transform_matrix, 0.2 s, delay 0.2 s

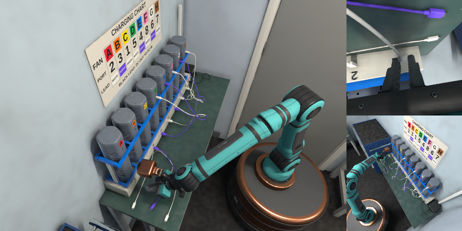R 612 638 846, 70 27 -66, -36 93 1, 15. Camera 308 947 1833, 33 -57 -75, -87 -50 0
matrix: -0.620 -0.358 0.699 0.612 -0.230 0.934 0.274 0.638 -0.750 0.009 -0.661 0.846; gripper: 0.015

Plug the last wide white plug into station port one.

matrix: -0.580 -0.151 0.801 0.654 -0.089 0.989 0.122 0.631 -0.810 -0.001 -0.587 0.820; gripper: 0.000
